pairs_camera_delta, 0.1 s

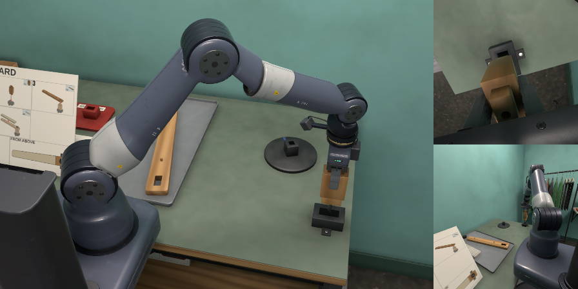R 287 81 1214, 4 76 65, 25 -64 73, 36. Base. Camera 1008, -2 -77 -64

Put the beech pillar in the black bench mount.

position x=+0 y=+23 z=+20 rotation rx=-0.2 ry=+0.0 rz=+0.1 grip=-36 | base forward=+0 left=+0 turn_left=+0.0
